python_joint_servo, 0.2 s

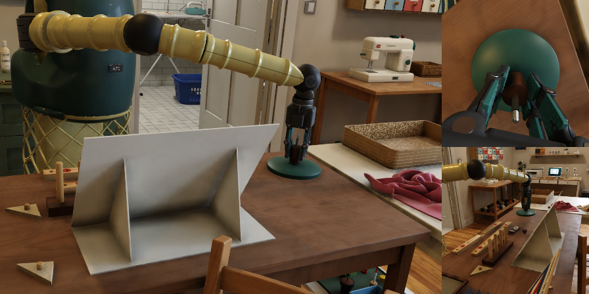R joints 99 -2 68 57 110 77 -57, 878 203 59, 0 0 -100, 92 39 0, 31. Torso joints 577. Camera 1692 -1020 567, -64 69 -33, 71 70 8
arm.servo_j([1.720, -0.040, 1.194, 1.000, 1.912, 1.337, -1.001])
arm.gripper.move(0.031)
torso.move(0.577)

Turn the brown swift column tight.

arm.servo_j([1.736, -0.044, 1.164, 1.003, 1.942, 1.319, -0.571])
arm.gripper.move(0.000)
